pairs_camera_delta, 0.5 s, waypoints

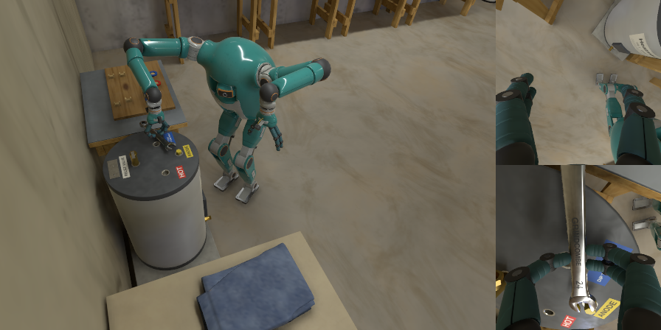R -463 -150 1742, -11 74 66, 71 -40 57, 18, tips 0 -18 131, 12 17 131, -12 17 130. L 71 -109 1443, -3 69 73, -83 -43 37, 126, tips 0 75 145, 12 -74 147, -12 -74 147. Base. Camera 2001, 3 -69 -73

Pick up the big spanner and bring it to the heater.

R: position x=+4 y=+5 z=+8 rotation rx=-0.3 ry=-1.4 rz=+1.8 grip=-15 thumb thumb_x=+0 thumb_y=+14 thumb_z=-11 index index_x=+0 index_y=-9 index_z=-4 middle middle_x=+0 middle_y=-12 middle_z=-7 | L: position x=+0 y=+0 z=+0
